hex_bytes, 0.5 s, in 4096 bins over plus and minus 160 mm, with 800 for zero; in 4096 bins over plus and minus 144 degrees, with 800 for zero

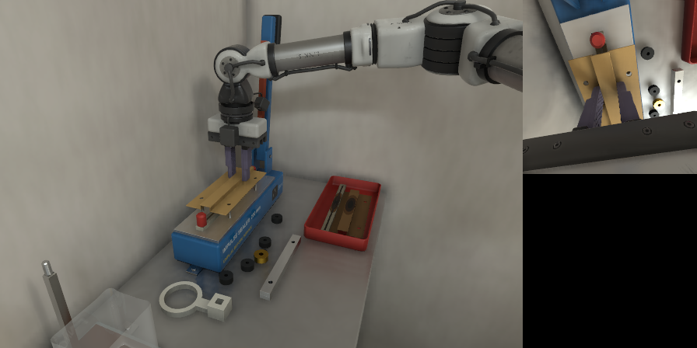R -48 315 666, 0 100 1, 92 0 -39, 22. Base. Camera 428, 0 43 90, 100 0 0

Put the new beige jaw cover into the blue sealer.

802801860800800800DFD800800800
